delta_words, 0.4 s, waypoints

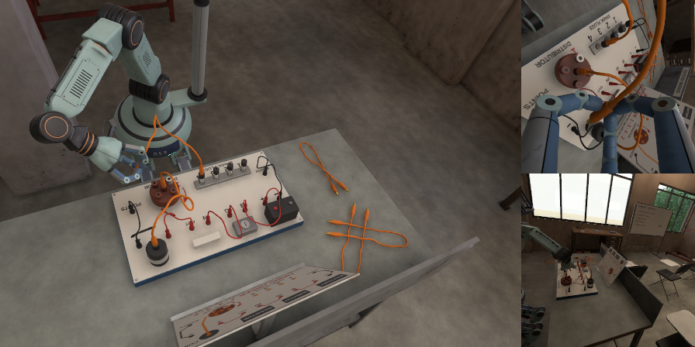R -255 813 619, 69 71 13, 60 -46 -65, 11, tips 0 -17 132, 10 9 131, -7 8 130. Base. Camera 1047, 8 79 61, 99 -10 0

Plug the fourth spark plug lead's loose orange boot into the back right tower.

R right 9 down 36 tipaway 24 cw 8 tipright 18 close 11t500511493i491492493m507492493
